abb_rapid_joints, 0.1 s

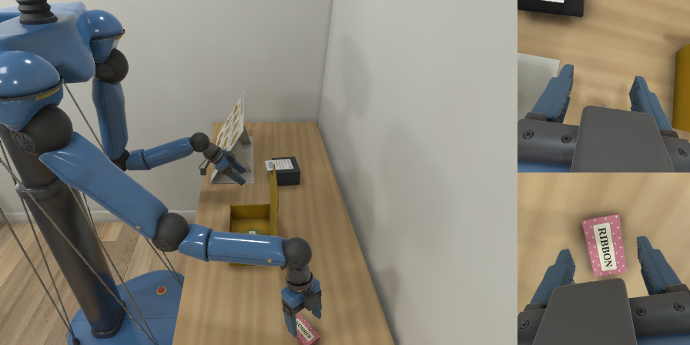R joints 11 37 57 -11 -83 45, 667 -376 58, 14 -21 -97, -83 -56 0, 76. L joints 4 -15 122 3 -64 -4, 493 234 98, 70 0 -72, 0 -100 0, 69. Torso joints 693. Base. Camera 525 -872 903, 3 81 -58, 100 -3 0
T_ROB_R: MoveAbsJ [11.5,36.9,57.1,-10.6,-83.4,44.6], vmax, fine, tool0;
T_ROB_R: g_MoveTo 75.8;
T_ROB_L: MoveAbsJ [4.0,-14.7,122.4,3.0,-63.5,-4.3], vmax, fine, tool0;
T_ROB_L: g_MoveTo 68.8;
Set_torso [693.1];
Set_base [0.0,0.0,0.0];

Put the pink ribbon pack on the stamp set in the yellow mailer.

T_ROB_R: MoveAbsJ [11.5,37.0,55.6,-10.6,-82.0,44.8], vmax, fine, tool0;
T_ROB_L: MoveAbsJ [4.0,-14.6,122.3,3.0,-63.6,-4.3], vmax, fine, tool0;
Set_base [0.0,0.1,0.0];
